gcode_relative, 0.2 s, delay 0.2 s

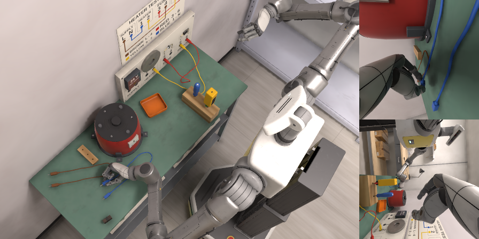R 439 -396 371, 61 54 -57, -45 84 32, 19, tips 15 26 134, 17 76 135, 7 47 80, -10 43 71. L 581 428 36, 25 78 -57, -96 28 -5, 0, tips 17 -38 134, 23 -61 136, 7 -47 72, -11 -45 63. Base. Camera 135 641 1755, 19 -36 -92, -81 -58 6

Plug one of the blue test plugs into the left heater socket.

T1 G91 G1 X-0.2 Y-0.4 Z0.2 A0.0 B0.0 C0.0 S19.3
T2 G91 G1 X-16.6 Y-44.2 Z7.2 A-0.1 B0.5 C-6.2 S0.2
T2 M100 (thumb) 1.9 -7.8 -4.8
T2 M100 (index) 2.5 5.8 -5.3
T2 M100 (middle) 0.0 -1.0 -1.8
T2 M100 (ring) 0.0 -0.8 -0.9
